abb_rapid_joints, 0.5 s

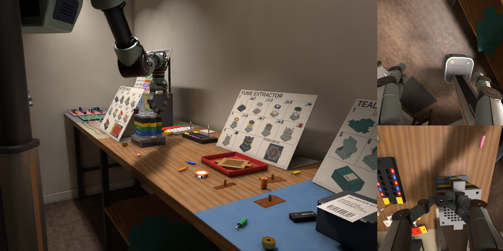R joints 30 6 71 5 -101 -130, 573 -286 178, 0 0 -100, -61 79 0, 19, tips 0 -18 146, 12 17 147, -12 19 147. L joints -5 24 123 27 -115 104, 367 309 222, 0 0 -100, 0 -100 0, 126, tips 0 75 145, 12 -74 147, -12 -74 147. Torso joints 892. Base. Camera -796 -615 350, 97 13 -18, 14 -99 0
T_ROB_R: MoveAbsJ [30.2,6.0,71.0,5.2,-101.4,-129.9], vmax, fine, tool0;
T_ROB_R: g_MoveTo 19.0;
T_ROB_R: Set_thumb [0.0,-18.1,145.7];
T_ROB_R: Set_index [11.5,17.3,146.5];
T_ROB_R: Set_middle [-11.5,18.6,147.2];
T_ROB_L: MoveAbsJ [-5.1,24.3,123.2,27.0,-115.0,104.4], vmax, fine, tool0;
T_ROB_L: g_MoveTo 126.1;
T_ROB_L: Set_thumb [0.0,75.1,145.4];
T_ROB_L: Set_index [11.5,-74.1,146.5];
T_ROB_L: Set_middle [-11.5,-74.1,146.5];
Set_torso [891.7];
Set_base [0.0,0.0,0.0];

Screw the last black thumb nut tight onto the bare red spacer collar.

T_ROB_R: MoveAbsJ [29.5,6.3,71.9,5.7,-101.2,-64.5], vmax, fine, tool0;
T_ROB_R: g_MoveTo 0.5;
T_ROB_R: Set_thumb [0.0,2.7,136.3];
T_ROB_R: Set_index [11.5,1.9,140.2];
T_ROB_R: Set_middle [-11.5,-1.5,139.8];
Set_base [0.0,0.2,0.0];
